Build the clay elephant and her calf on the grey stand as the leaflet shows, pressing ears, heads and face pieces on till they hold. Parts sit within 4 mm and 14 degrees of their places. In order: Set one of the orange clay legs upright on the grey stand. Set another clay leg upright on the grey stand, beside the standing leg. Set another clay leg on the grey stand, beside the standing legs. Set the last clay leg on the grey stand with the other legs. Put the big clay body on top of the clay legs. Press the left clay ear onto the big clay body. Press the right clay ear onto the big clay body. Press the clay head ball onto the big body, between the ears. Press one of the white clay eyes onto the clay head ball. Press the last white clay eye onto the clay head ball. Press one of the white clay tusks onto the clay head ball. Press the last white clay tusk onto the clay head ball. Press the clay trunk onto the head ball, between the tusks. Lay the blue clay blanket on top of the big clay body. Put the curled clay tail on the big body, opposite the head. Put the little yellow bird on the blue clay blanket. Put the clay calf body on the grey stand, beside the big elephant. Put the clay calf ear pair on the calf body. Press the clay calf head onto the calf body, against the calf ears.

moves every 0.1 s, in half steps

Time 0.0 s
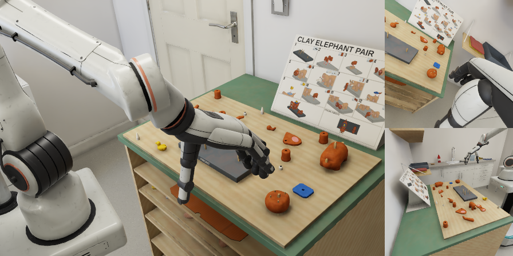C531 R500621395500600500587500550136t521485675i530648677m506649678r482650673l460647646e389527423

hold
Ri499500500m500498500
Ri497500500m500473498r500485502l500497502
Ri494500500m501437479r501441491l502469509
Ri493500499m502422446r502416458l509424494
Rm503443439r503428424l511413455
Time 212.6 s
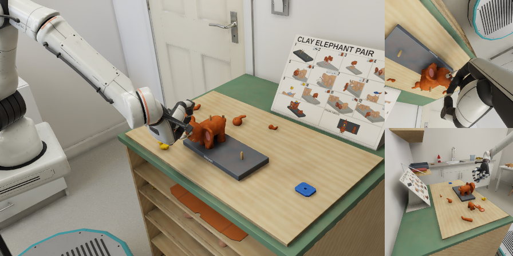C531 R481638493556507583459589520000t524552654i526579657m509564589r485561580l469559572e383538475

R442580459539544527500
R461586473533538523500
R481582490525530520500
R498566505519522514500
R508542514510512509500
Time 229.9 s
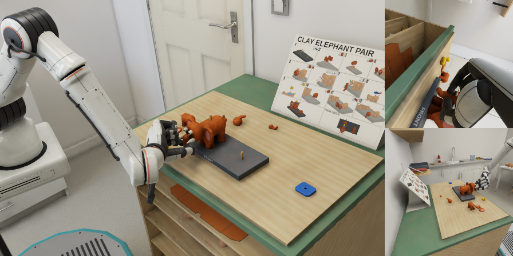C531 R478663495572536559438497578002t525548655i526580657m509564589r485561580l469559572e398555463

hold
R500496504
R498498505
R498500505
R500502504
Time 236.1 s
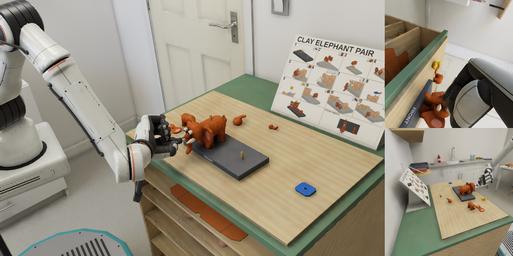C531 R471655489572536559438497578000t530563614i525567677m509562606r486557594l469555584e392549462

R507500508
R507500508
R506498509
R505498507
R507498506
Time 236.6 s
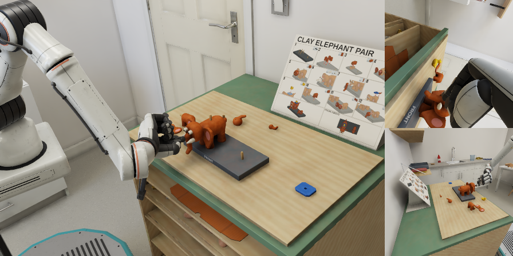C531 R474655491572536559438497578000t530563614i525567677m509562606r486557594l469555584e393550463

R507500506
R498498501
hold
hold
hold
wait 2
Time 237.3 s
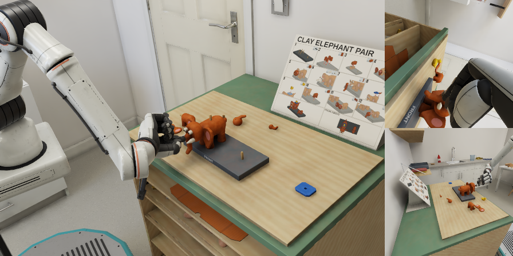C531 R474655491572536559438497578000t530563614i525567677m509562606r486557594l469555584e393550463

R509500507
R517500515
R519500514
R515500511i499503501
R503500501
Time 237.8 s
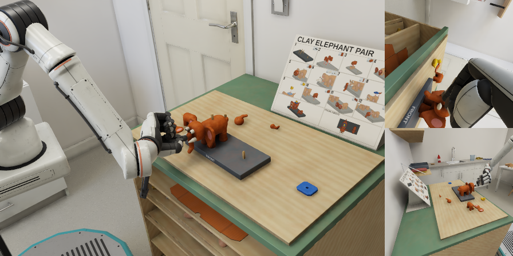C531 R475655492572537559437497578000t529563614i525567676m509562606r486557594l469555584e394550463

R494500496
Ri499503501
R496498500i500499500
hold
hold
R511498511
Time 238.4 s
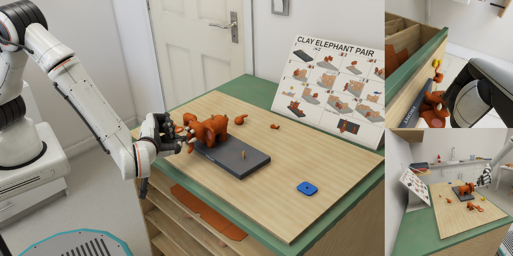C531 R475656491572536559438497578000t529563614i524568677m509562606r486557594l469555584e393550463

R523498519
R519500516i500499500
R515500509
R497500497i500502501
R487500488
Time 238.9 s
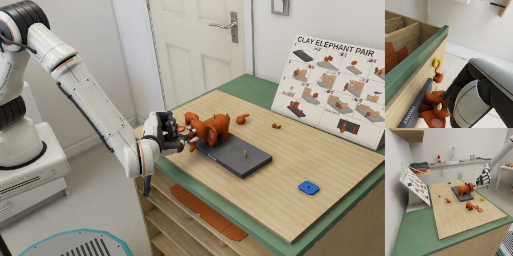C531 R476656493572537559437497578000t529563614i525567677m509562606r486557594l469555584e394550464

R485500491
hold
R498498501
hold
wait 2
R496498500
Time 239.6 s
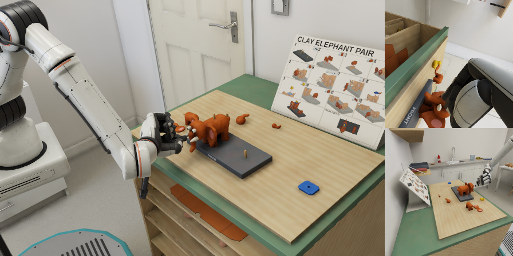C531 R475656491572536559438497578000t529563614i525568677m509562606r486557594l469555584e393550463

R495498498
R491498495
R488498492
R485498491
R480500489
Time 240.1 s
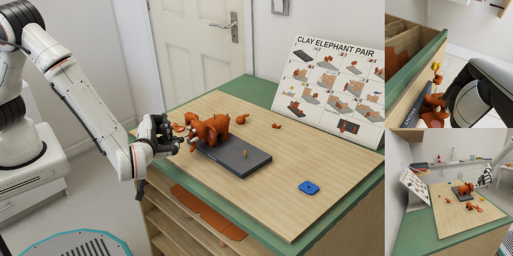C531 R472655489572536559438497578000t529563614i525568677m509562606r486557594l469555584e392549462

R477500486
R475498482
R475498482
R483498490
hold
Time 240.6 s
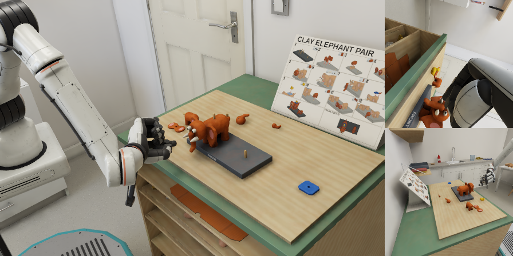C531 R467655485572536559438497578000t529563614i525568677m509562606r486557594l469555584e390548460

hold
hold
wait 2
Rt500500502i499504501
Rt499499521i497523505
Rt496477552i496544506
